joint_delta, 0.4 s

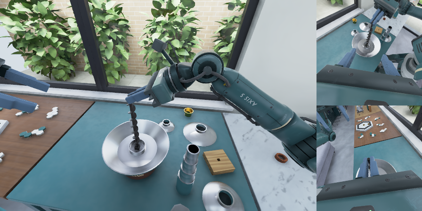R joints 73 17 -57 105 -93 60 -8, 413 131 324, 3 87 -49, 100 -3 1, 7. L joints 19 65 36 121 -59 102 -16, 318 312 374, 36 -69 -63, -89 -46 0, 76. Torso joints 420. Base. Head 8 36. Camera 116 13 524, 80 12 -59, 14 -99 0

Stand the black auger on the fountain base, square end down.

R509509484540426490606493 L500501500500500500500500 B500500500 E500500
